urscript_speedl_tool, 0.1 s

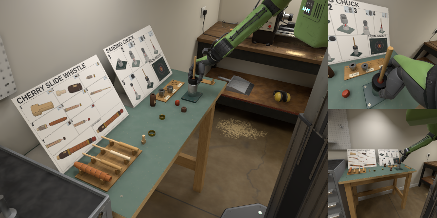R 163 642 1247, -31 93 -20, -34 9 93, 38, tips 5 19 123, 26 73 125, 6 72 125, -10 41 61. Base. Camera 741, 1 55 84, 100 -2 0

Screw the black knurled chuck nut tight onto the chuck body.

speedl(in_tool([0.002, -0.013, -0.004, -0.67, 0.17, 1.48]), a=5)
rq_move(255)
set_thumb([0.022, 0.001, -0.004])
set_index([-0.010, -0.014, -0.002])
set_middle([0.006, 0.011, 0.006])
set_ring([0.000, 0.010, -0.016])
set_base([0.000, 0.000, 0.00])
